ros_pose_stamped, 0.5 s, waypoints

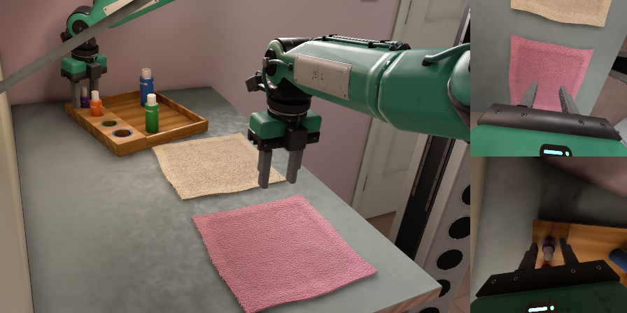R 771 -335 56, 10 -8 -99, -65 -76 0, 46. L 359 183 125, 0 -1 -100, -96 -28 0, 45. Base. Camera 545 823 523, -15 -86 -48, -99 13 7
right_pose: {position: {x: 0.7714, y: -0.3349, z: 0.0556}, orientation: {x: 0.936, y: -0.346, z: 0.059, w: 0.021}}
right_gripper: {position: 0.0456}
left_pose: {position: {x: 0.3587, y: 0.1834, z: 0.1249}, orientation: {x: 0.801, y: -0.598, z: 0.003, w: 0.002}}
left_gripper: {position: 0.0451}
base: {forward: 0.0000, left: 0.0000, turn_left: 0.000}

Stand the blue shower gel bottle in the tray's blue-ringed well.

right_pose: {position: {x: 0.7717, y: -0.3352, z: 0.0721}, orientation: {x: 0.936, y: -0.347, z: 0.059, w: 0.020}}
right_gripper: {position: 0.0455}
left_pose: {position: {x: 0.3585, y: 0.1835, z: 0.1252}, orientation: {x: 0.801, y: -0.598, z: 0.003, w: 0.001}}
base: {forward: 0.0000, left: 0.0001, turn_left: 0.000}
